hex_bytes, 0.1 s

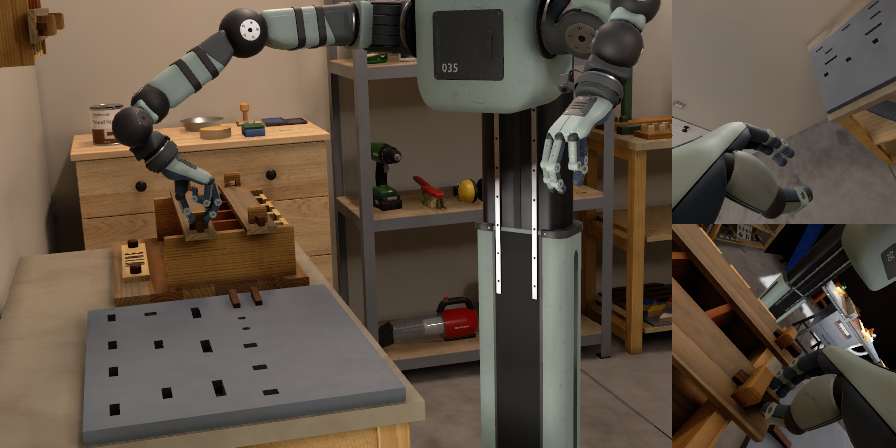R -267 387 1754, 4 100 0, 98 -4 20, 14, tips 12 25 104, 20 51 106, 6 51 105, -9 36 47. L 305 271 1337, 0 100 0, 74 0 67, 35, tips 13 -16 104, 20 -63 105, 5 -63 105, -8 -34 55. Base. Camera 540, -1 23 97, 100 5 0

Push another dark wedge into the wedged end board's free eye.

7DE8307C38007F8947B218008108008017F380D8008008008007F380D80080080080080080092A800800800800800800800800800800800800800800800
